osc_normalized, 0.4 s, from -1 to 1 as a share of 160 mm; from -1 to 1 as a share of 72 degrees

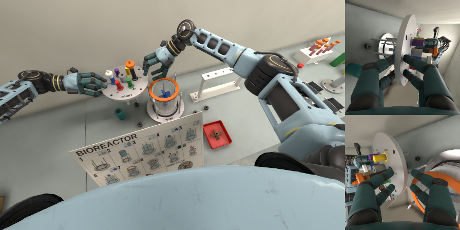R 568 17 226, -7 74 -67, 5 -66 -75, 33, tips 19 -25 131, 19 25 131, -19 25 131, -19 -25 131. L 545 225 211, 10 -94 -34, 4 -34 94, 6, tips 19 7 130, 19 -15 130, -19 -15 131, -19 7 130. Base. Camera 121 -9 630, 47 -8 -88, -17 -99 0

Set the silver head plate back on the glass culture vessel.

[-0.024, 0.179, -0.070, 0.000, 0.000, 0.000, 0.41, 0.000, 0.000, 0.000, 0.000, 0.000, 0.000, 0.000, 0.000, 0.000, 0.000, 0.000, 0.000, 0.000, 0.000, 0.000, 0.000, 0.000, 0.000, 1.00, 0.000, -0.005, -0.010, 0.000, 0.000, 0.000, 0.000, 0.000, 0.000, 0.000, 0.000, 0.000, 0.000, 0.000, 0.000]
